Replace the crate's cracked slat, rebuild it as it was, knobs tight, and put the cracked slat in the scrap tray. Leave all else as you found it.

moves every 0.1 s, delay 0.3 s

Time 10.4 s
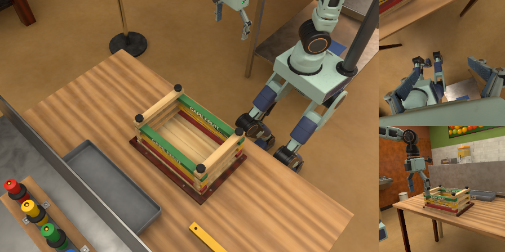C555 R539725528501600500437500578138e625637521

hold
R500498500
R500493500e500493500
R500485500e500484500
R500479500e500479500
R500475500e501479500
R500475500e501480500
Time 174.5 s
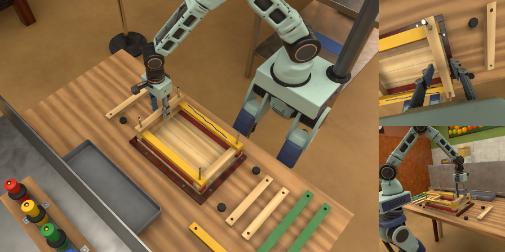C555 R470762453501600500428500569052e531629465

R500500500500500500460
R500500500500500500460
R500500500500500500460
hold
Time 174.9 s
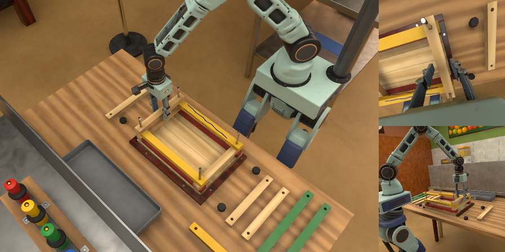C555 R470762453500600500428500569041e531629465

hold
hold
hold
R500488500
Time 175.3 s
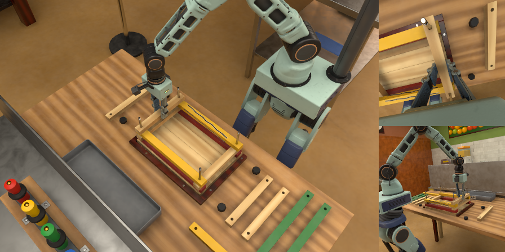C555 R470762453500600500428500569027e531629465

R500475500
R500466500
R500462500
R500460500
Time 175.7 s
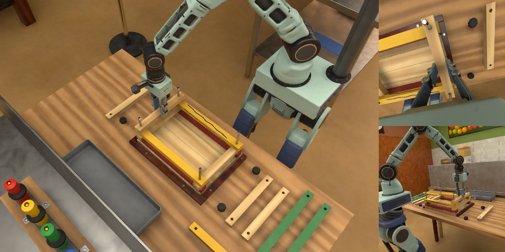C555 R470757453500600500428500569027e533626465

R499461500
R496473505
R491487512
R481503524
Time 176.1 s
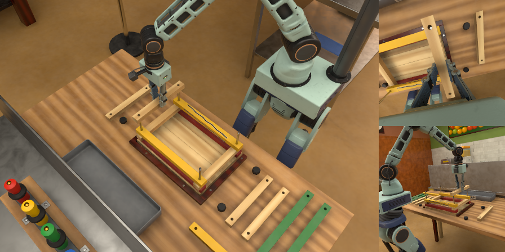C555 R470740453500600500428500569027e542620467

R472515535e476516516
R467524541
R466528543
R466530543
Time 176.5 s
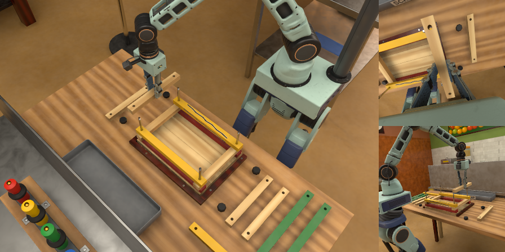C555 R462740462501600500428500569027e537623471

R466532543
R467533542500500501500
R467534541
R468535540
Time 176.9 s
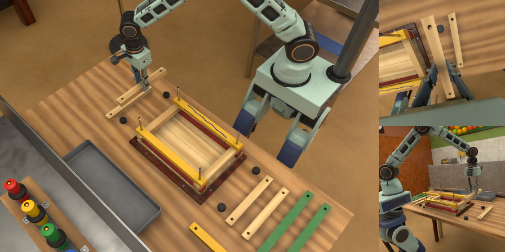C555 R448752481502600500428501569027e523637479

R469536539
R473535533
R479533525
R489529513
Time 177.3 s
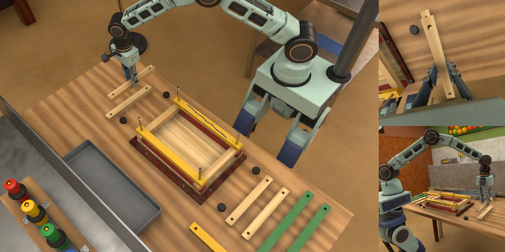C555 R435768499502600500428502569027e511657488

R495526504
R499519500
R500512499
R500506499
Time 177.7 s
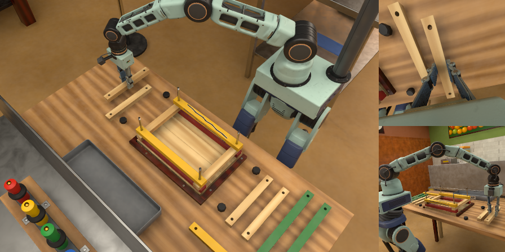C555 R429781506501600500428501569027e506671492

hold
hold
R500500500
hold
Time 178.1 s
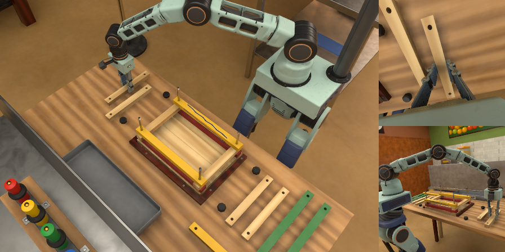C555 R429784505500600500428500569027e506673492

hold
hold
R500500500500500500525
hold
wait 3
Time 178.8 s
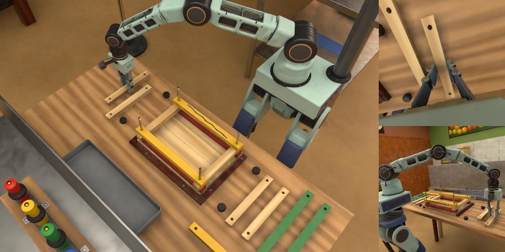C555 R429784505501600500428500569037e506673492

hold
R500496500
R500485500
R502470498500502500500
R508456494500505500500
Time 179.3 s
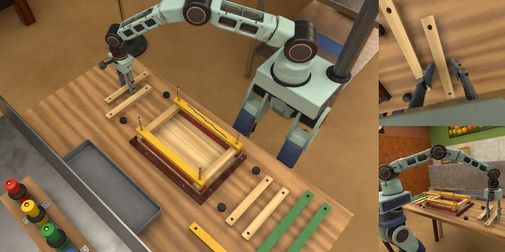C555 R429784505501600500428500569052e506673492

R516448489500510500500
R526448482500517500500
R534455476500522499500
R540461472499526499500
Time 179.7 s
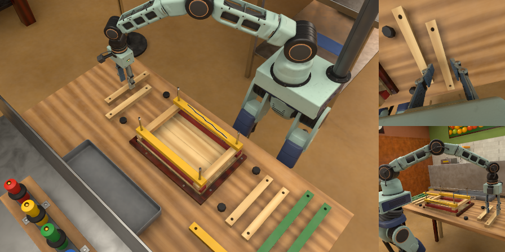C555 R431769504500600500432500573052e511657490

R544466469499529499500
R546471468500530499500
R548475466500530499500
R550480465500530499500
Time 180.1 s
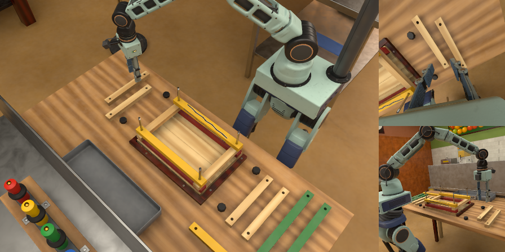C555 R446750493499600500460500592052e525634481

R550485465500530499500
R551490464499530499500
R551494464499529499500
R552499464500527498500
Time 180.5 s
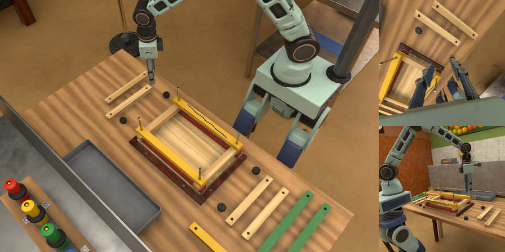C555 R467740479499600500504500600052e543619470

R551505464500525498500
R549513464500523499500
R548520466500520499500
R544527469499515499500
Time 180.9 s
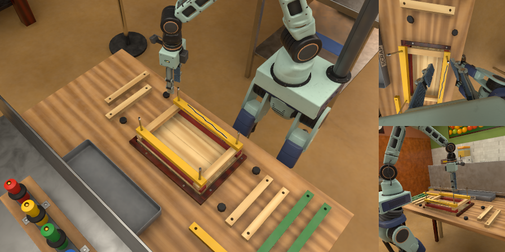C555 R489738463499600501545500589052e559611465

R536529474499510499500
R525525483499506499500
R515517490
R506508496
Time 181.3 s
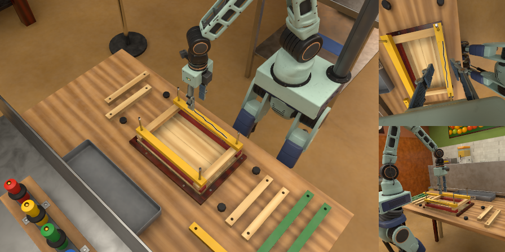C555 R509747449500600501567500574052e564610460

hold
R499500500500500500500
hold
hold
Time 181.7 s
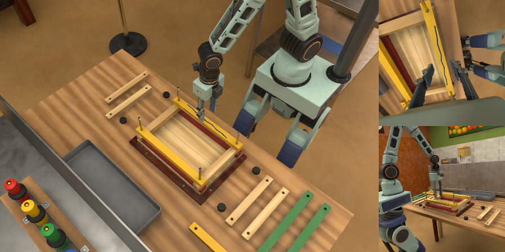C555 R514754446500600500569500572052e563611458

R500507500
R500515500
R500522500
R500523499
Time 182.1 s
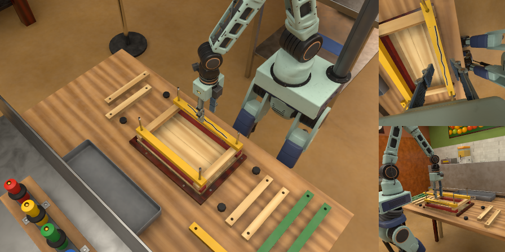C555 R514755446500600500569500572052e562611458

R500521500
R500516500
R500508500
R501502500
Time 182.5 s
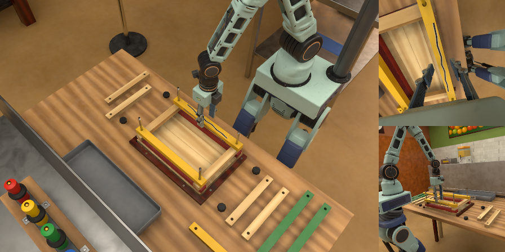C555 R514764445500600501569499572052e554616454

hold
R500500500500500500460
R499500500500500500460
R500500500500500500460
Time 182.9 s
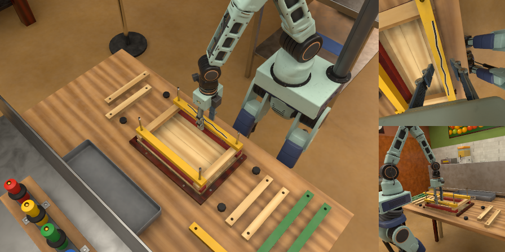C555 R515766446500600501569500572052e552617453

R500500500500500500460
R500500500500500500467
hold
hold
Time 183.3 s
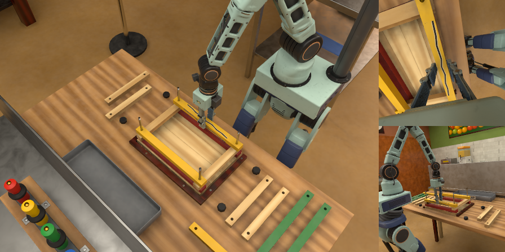C555 R514766446500600501569499572028e552617453

hold
hold
hold
R500489500
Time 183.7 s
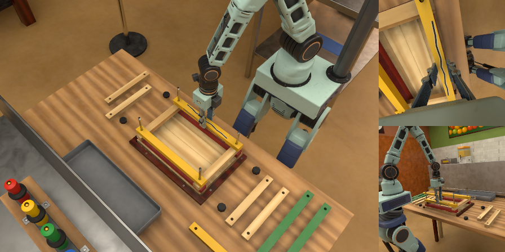C555 R514766446500600501569499572027e552617453

R500477500
R500467500
R500463500
R500461500
R500461500
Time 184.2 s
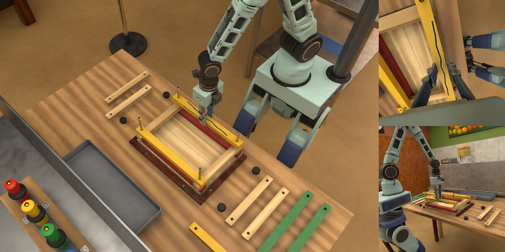C555 R514758446500600500569500572027e559613456

R500461500
R498463498
R488468492500500500500
R475476483499500501500
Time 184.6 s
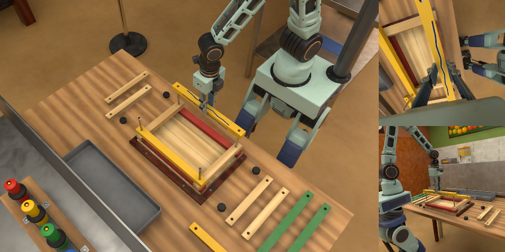C555 R514741445500600500569500572027e573607464

R462487474498500501500
R453495468497500502500
R450502467497500503500
R450506467497500504500
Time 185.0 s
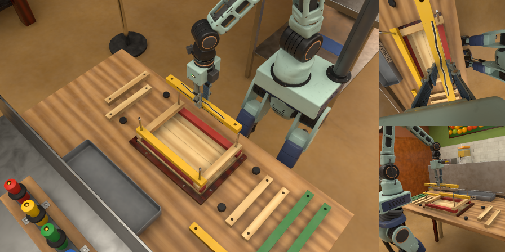C555 R505730439499600499569501572027e572608463

R450509466497500504500
R450511466497500503500
R450513466497500503500e462525482
R451515467497500504500e464528484
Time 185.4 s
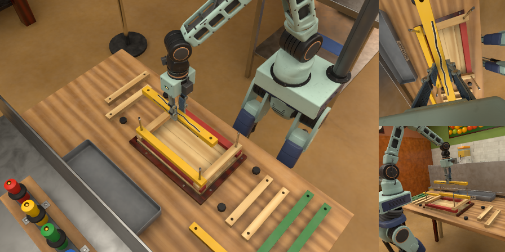C555 R483732425496600496569506572027e556615452

R451516468496500504500e466531483
R452517468496500504500e466534483
R451520468497500504500
R452522468497500504500
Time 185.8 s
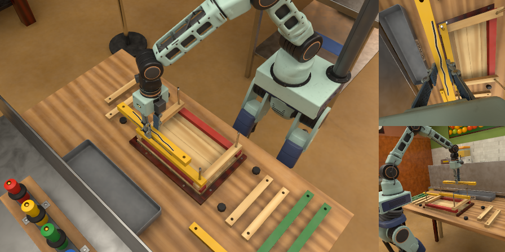C555 R462738410493599492569511572027e540628444

R454525469497500503500
R455528471497500503500
R459532474497500503500
R466533478497500503500
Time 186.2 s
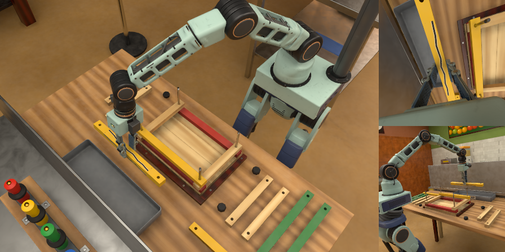C555 R442748397490599489568515571027e525647436

R479528486498500503500
R489521494
R495511498
hold
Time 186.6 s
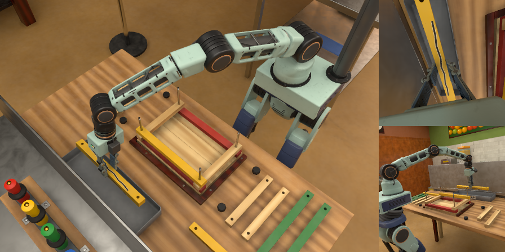C555 R428761388488598486568519571027e515672433

hold
hold
R501509498
R501519496
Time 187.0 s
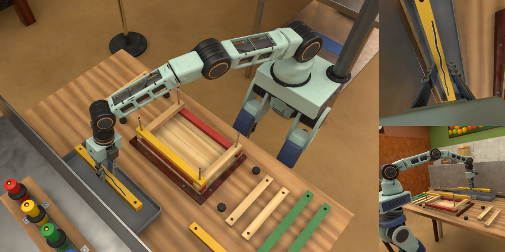C555 R427764387486598485567520571027e514674433

R500528496
R500530498
R500526500
R499518500
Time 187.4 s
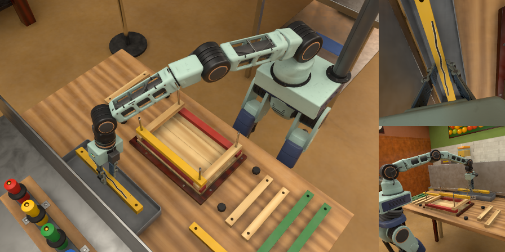C555 R427771386486598486568520571027e513679432

R500512500
R500509500
hold
R500501500
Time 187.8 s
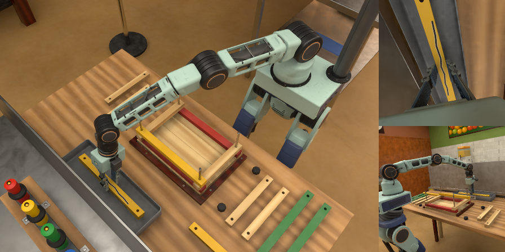C555 R427780386486598486568520571027e513685432

hold
hold
R500500500500500500513
hold
hold
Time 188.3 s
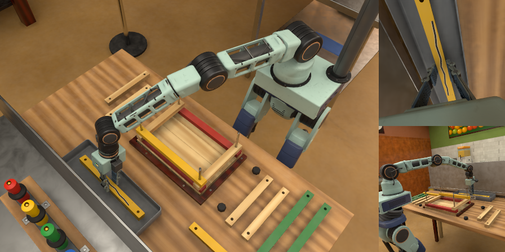C555 R427782386486598486568520571027e513686432

hold
R501493501
R502481503
R504471504
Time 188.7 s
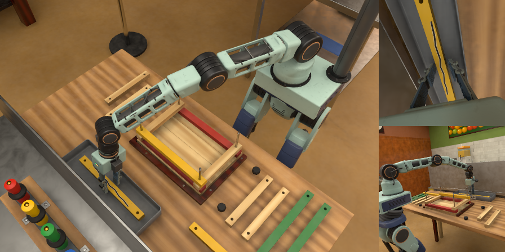C555 R427782386486598486568520571040e512686432

R506468504
R514473498
R525482487
R537489475501500499512
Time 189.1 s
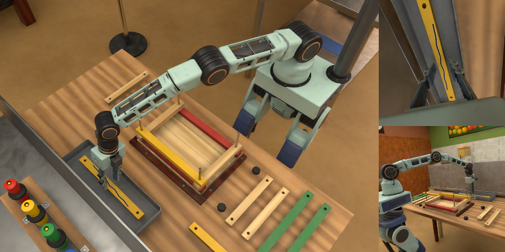C555 R428773387486598485567520571040e514675432

R546493468
R551495466502500498500
R554497464502500498500
R553499464502500498500
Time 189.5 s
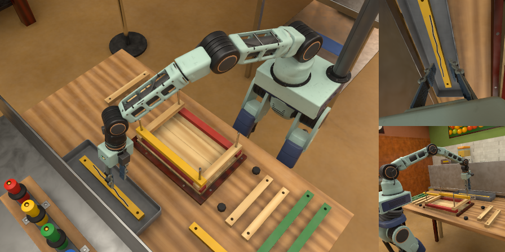C555 R440766380486598486568520571043e523661426

R553500464503500497500
R553502464503500497500
R554503464503500497500
R554504465503500497500
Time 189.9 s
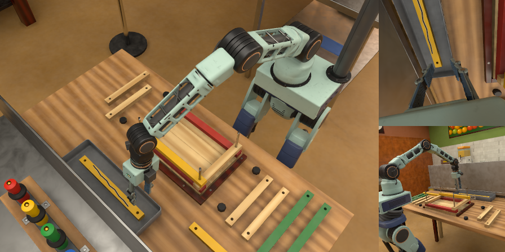C555 R463764364489599488568516571052e536654417

R554505464502500497500
R553507465502500497500
R553507465503501497500
R552508464503501497500
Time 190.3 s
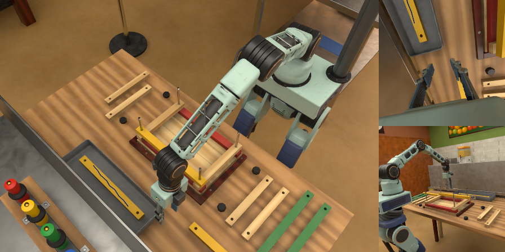C555 R487766349492599493569511572052e548654407

R553510464503500497500
R551511466502500497500
R548513468502500498500
R538513475502500498500
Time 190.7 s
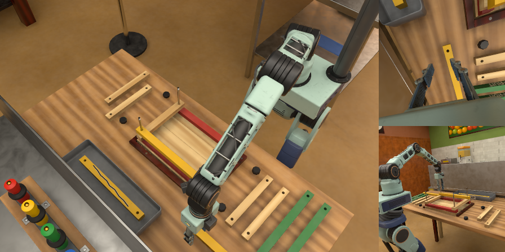C555 R509769333496600497570505571052e559660398

R525512483
R512508491
hold
R501501500
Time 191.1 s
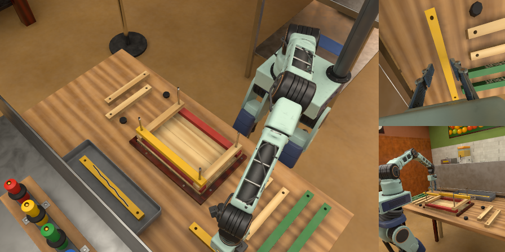C555 R528774321499600501570500572052e565670392

hold
hold
R501507501500499499500
R503514503500498499500
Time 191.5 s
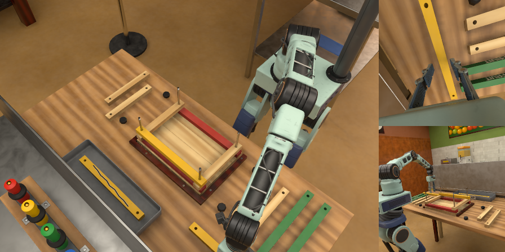C555 R530776320499600501570500572052e566670392

R503519503
R502517501
R500510499
hold
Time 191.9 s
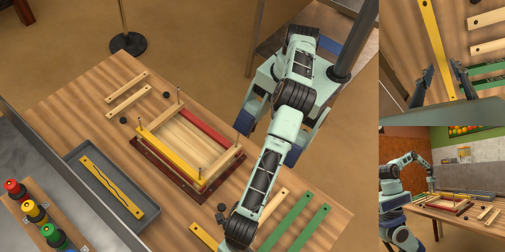C555 R531780320500600501569499573052e565672391

R500500500
R500500501500500500460
R500500500500500500460
R500500500500500500460
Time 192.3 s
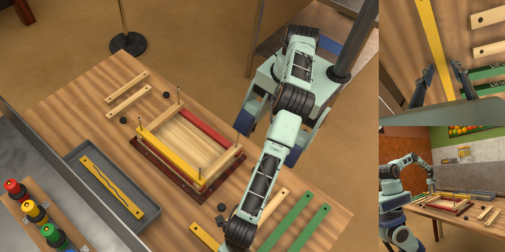C555 R531784320500600500569499573052e565674391

R500500500500500500460
R500500500500500500471
hold
hold
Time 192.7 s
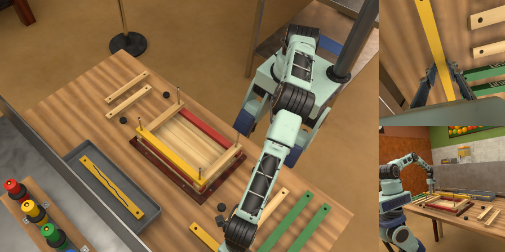C555 R531784320500600500569499573028e565674391

hold
hold
hold
R500488500
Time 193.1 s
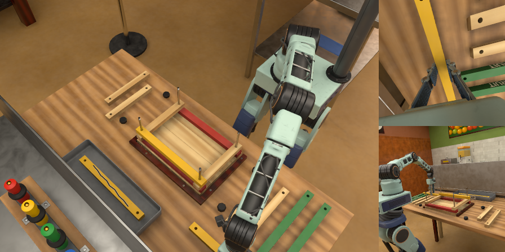C555 R531784320500600501569499573027e565674391

R500473501
R500456504
R499446510
R497443520
R496445531
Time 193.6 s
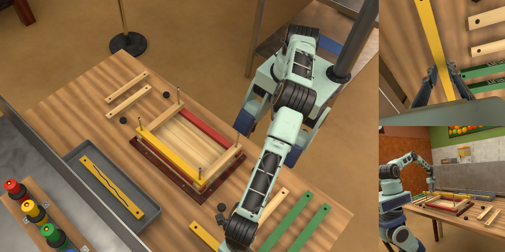C555 R531776321500600500569500573027e566666393

R494451540
R493457547
R493465552
R492470555
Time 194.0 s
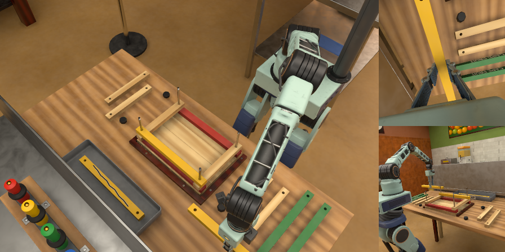C555 R530752331500600499569500573027e569644404

R492474557
R491478559
R491482561
R491485562
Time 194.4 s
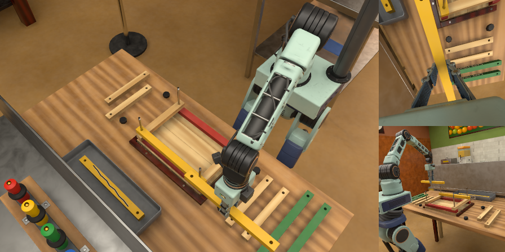C555 R527738353500600499569500573027e572626421

R491488563501501500500
R491491562
R490494564
R490496564
